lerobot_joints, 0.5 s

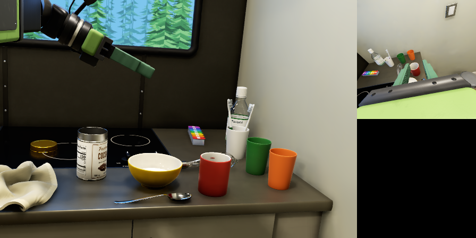R joints -81 124 -65 -81 -94, 385 637 314, 91 0 -42, 0 -100 0, 41. Torso joints 822. Camera 227 -241 416, 26 94 -23, 97 -25 8
{"j1.pos": -80.8, "j2.pos": 124.0, "j3.pos": -64.7, "j4.pos": -81.4, "j5.pos": -93.8, "grip.pos": 37, "t1.pos": 822.4}

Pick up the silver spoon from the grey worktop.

{"j1.pos": -80.8, "j2.pos": 123.9, "j3.pos": -64.8, "j4.pos": -81.5, "j5.pos": -93.8, "grip.pos": 37, "t1.pos": 764.5}
